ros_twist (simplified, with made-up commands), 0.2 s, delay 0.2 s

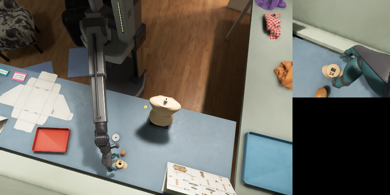R 709 567 810, -12 40 -91, 96 29 0, 68, tips 15 6 122, 24 89 123, 6 90 123, -9 31 78, -18 32 70. Base. Camera 635 755 2178, -29 -18 -94, -52 86 0

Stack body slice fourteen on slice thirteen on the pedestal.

twist: {linear: {x: 0.000, y: 0.000, z: 0.000}, angular: {x: 0.00, y: 0.00, z: 0.00}}
gripper: {position: 0.069}
thumb: {thumb_x: 0.000, thumb_y: 0.000, thumb_z: 0.000}
index: {index_x: 0.000, index_y: 0.000, index_z: 0.000}
middle: {middle_x: 0.000, middle_y: 0.000, middle_z: 0.000}
ring: {ring_x: 0.000, ring_y: 0.000, ring_z: 0.000}
little: {little_x: 0.000, little_y: 0.000, little_z: 0.000}
cmd_vel: {linear: {x: 0.000, y: 0.000}, angular: {z: 0.00}}
